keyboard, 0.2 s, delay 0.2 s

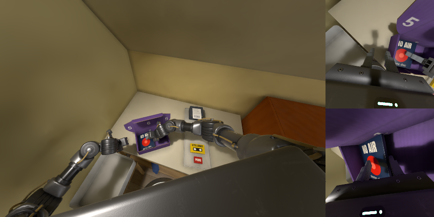R -100 830 360, -49 86 12, 85 46 25, 50. L -272 738 287, 0 90 44, 95 -14 29, 30. Base. Camera 876, 0 78 62, 100 0 0

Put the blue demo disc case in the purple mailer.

R> d3 f5 w1 i3 l9 x1
